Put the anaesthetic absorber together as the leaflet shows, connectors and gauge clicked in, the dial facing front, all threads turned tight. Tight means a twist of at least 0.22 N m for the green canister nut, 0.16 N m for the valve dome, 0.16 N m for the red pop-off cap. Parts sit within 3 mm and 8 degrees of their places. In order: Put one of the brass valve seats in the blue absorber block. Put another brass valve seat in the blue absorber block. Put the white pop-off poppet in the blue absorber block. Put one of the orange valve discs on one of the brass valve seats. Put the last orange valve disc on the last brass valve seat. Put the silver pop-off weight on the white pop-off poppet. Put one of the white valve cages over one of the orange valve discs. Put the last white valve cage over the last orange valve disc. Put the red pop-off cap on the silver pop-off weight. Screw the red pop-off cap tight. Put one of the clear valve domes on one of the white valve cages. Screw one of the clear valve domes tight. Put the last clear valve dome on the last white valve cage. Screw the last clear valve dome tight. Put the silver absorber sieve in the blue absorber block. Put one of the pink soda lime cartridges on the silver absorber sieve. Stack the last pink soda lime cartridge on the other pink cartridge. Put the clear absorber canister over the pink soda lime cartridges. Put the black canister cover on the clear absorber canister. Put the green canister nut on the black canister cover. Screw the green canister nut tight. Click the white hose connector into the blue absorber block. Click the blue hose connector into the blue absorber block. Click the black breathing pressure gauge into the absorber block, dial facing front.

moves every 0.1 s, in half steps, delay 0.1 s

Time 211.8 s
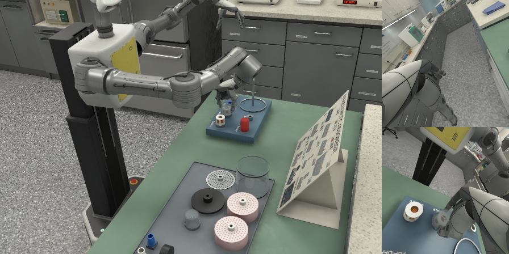C535 R526721600501600498436502577027t514520634i516579635m507548568r489546560e483657524 L541674719499600500400499496104t509510633i525388635m507387635r489387631e461674767

R497498499503606501500t499512498e457466419
R499498498504606498500t499512498
R499498498504592498500t499512498
R497498497504576498500t498512498
R497498499502570499500t498512498
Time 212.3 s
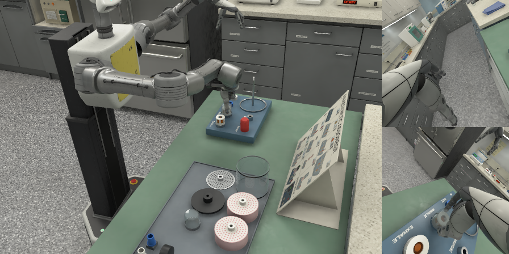C535 R526721600499600499520502598027t514521634i516580635m507548568r489546560e473643509 L541674719499600500400499496104t509510633i525388635m507387635r489387631e461674767

R497498499502566499500t498511498e488450498
R495498498502562499500t498512498
R496500500501562497500t498512498
R496500500501568497500t498511498
R497498499502586499500t499512498
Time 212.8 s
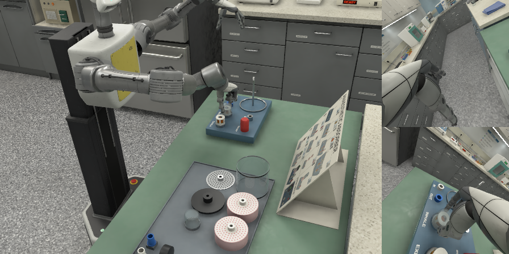C535 R526721600499600499573501568027t514521634i516580635m507548568r489546560e471645506 L541674719499600500400499496104t509510633i525388635m507387635r489387631e461674767

R497498499500600500500t498511498e526554530
R498500501499604498500t498511498
R498500501499604498500t498511498e546516572
R499498498497604499500t498511498
R499500498497606499500t498511498
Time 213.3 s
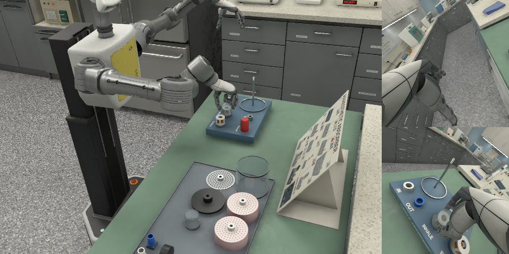C535 R527721600499600501598501479027t514520634i516579635m507548568r489546560e481654519 L541674719499600500400499496104t509510633i525388635m507387635r489387631e461674767

R497500499498606501500t498512498e542496597
R497498499496588502500t498512498i501490498e533460592
R496498500496548500500t498512498
Rt498512498e507484525
Rt498512498
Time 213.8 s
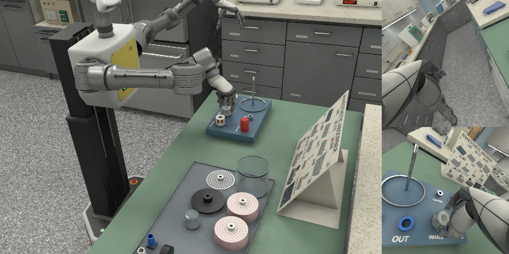C535 R527721600500600500568500426027t514520634i516579635m507548568r489546560e487650535 L541674719499600500400499496104t509510633i525388635m507387635r489387631e462674767

Rt498512498i501488498
Rt499507499i501493499
R496498500500498500500t500501500i500499500
R495498498500496500500t500499500i500501500
R495498498500496500500
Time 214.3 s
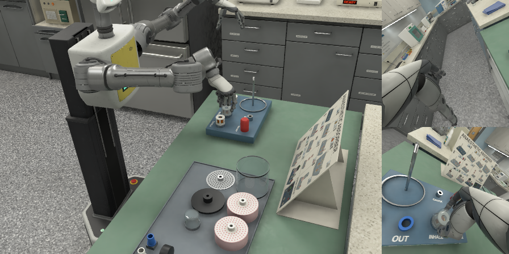C535 R526721600500600500569500427029t514520634i516581635m507548568r489546560e487649535 L541674719499600500400499496104t509510633i525388635m507387635r489387631e462674767

R497498499500480500500t500499500i500501500
R497498499500442500500t500498500
R497498497502410499500i500501500
R497498497502396499500e461488414
R497498497502394499500
